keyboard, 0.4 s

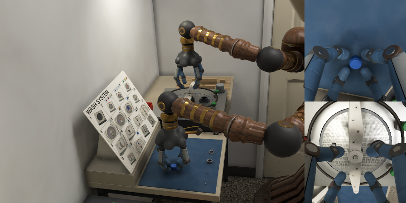R 131 643 1542, 0 100 0, 50 0 -87, 68, tips 0 -44 178, 44 0 178, 0 44 179, -44 0 179. L 10 797 1074, 0 100 0, 72 0 -69, 41, tips 0 31 179, 30 0 179, 0 -30 179, -31 0 179. Camera 1679, -4 43 90, 100 10 0

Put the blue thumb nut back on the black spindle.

R> x1 L> x12 thumb 0 -7 0 index -7 0 0 middle 0 6 0 ring 9 0 0
